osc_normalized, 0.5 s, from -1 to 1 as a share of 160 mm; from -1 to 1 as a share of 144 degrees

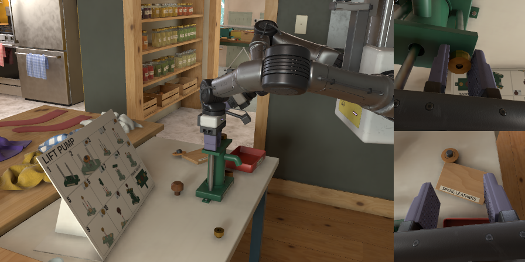R 494 -213 212, 75 -25 -62, -32 -95 0, 57. L 533 109 178, 0 0 -100, 34 94 0, 26. Base. Camera 534 1226 617, 4 -94 -33, -100 -5 3

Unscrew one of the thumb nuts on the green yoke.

[0.000, 0.000, 0.000, 0.000, 0.000, 0.000, -0.22, 0.006, 0.001, 0.000, 0.000, 0.001, 0.446, 1.00, 0.000, 0.000, 0.000]
